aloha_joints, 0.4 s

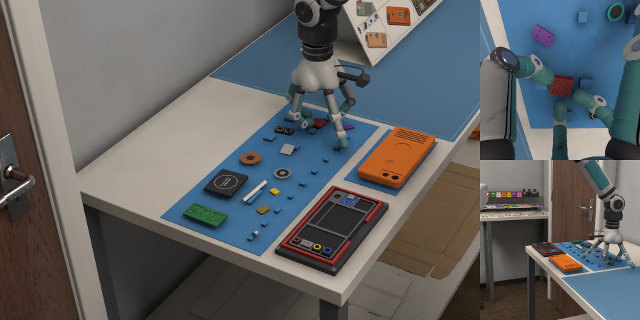R joints 0 64 78 0 39 -47, 675 0 10, -1 0 -100, 69 72 -1, 32, tips 0 -24 133, 110 -35 132, 14 19 133, -14 19 132, -111 -36 131. Torso joints 818. Base. Camera -211 1068 874, 60 -57 -57, -72 -69 -6
[0.003, 1.109, 1.362, 0.005, 0.677, -0.814, 0.20, 0.000, -0.024, 0.133, 0.110, -0.035, 0.132, 0.014, 0.019, 0.133, -0.014, 0.019, 0.132, -0.111, -0.036, 0.131, 0.818, 0.000, 0.000, 0.000]

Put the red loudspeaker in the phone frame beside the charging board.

[0.003, 1.119, 1.359, 0.006, 0.671, -0.815, 0.19, 0.000, -0.022, 0.132, 0.113, -0.036, 0.128, 0.013, 0.018, 0.132, -0.013, 0.018, 0.132, -0.113, -0.037, 0.129, 0.818, 0.000, 0.000, 0.000]
